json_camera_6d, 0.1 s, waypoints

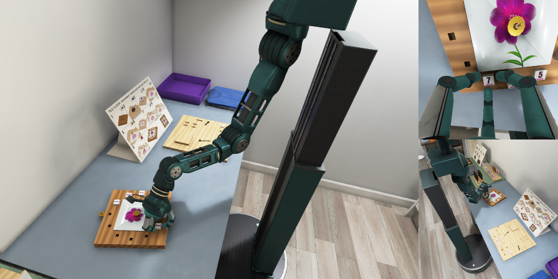R -189 311 914, -9 80 60, 58 -45 68, 32, tips 0 -25 153, 22 13 153, -20 11 152. Base. Camera 857, 9 -80 -60
{"arm": {"position": [-0.189, 0.311, 0.914], "rotation": [-0.808, -0.412, 0.421, 0.581, -0.445, 0.681], "gripper": 0.032, "thumb": [0.000, -0.025, 0.153], "index": [0.022, 0.013, 0.153], "middle": [-0.020, 0.011, 0.152]}, "base": [0.000, 0.000, 0.000]}

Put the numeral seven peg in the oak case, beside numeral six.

{"arm": {"position": [-0.184, 0.282, 0.917], "rotation": [-0.802, -0.415, 0.429, 0.590, -0.442, 0.676], "gripper": 0.037, "thumb": [0.000, -0.028, 0.153], "index": [0.023, 0.013, 0.153], "middle": [-0.022, 0.013, 0.152]}, "base": [-0.001, 0.000, 0.000]}
